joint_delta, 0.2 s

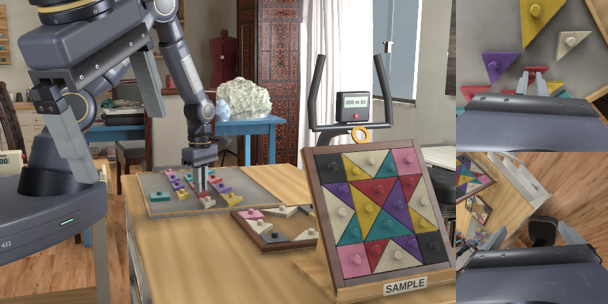R joints 6 43 9 41 -3 96 -3, 603 -236 1125, 0 39 -92, 4 -92 -39, 110. L joints 47 25 -26 112 7 27 -82, 196 541 834, 0 0 -100, -12 -99 0, 14. Torso joints 531. Base. Camera 919 -591 1197, -48 86 -19, 87 49 -1

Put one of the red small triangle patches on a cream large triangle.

L498500499500499501502497 B500500500
